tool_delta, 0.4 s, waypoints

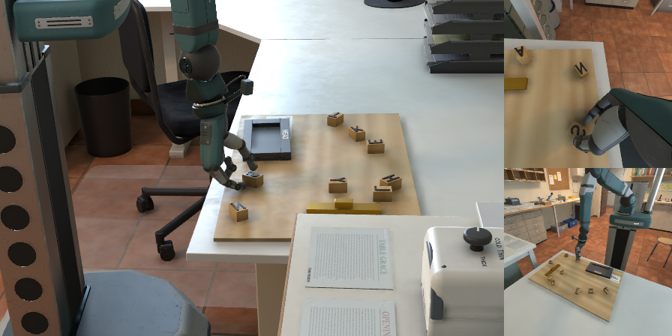R -43 701 1437, 59 76 27, -52 61 -60, 17, tips 15 23 124, 16 65 124, 7 45 72. Base. Camera 732, -2 43 90, 100 4 0

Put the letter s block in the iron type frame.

R501499498500500500506t500501500i499515502m500499502 B500500500
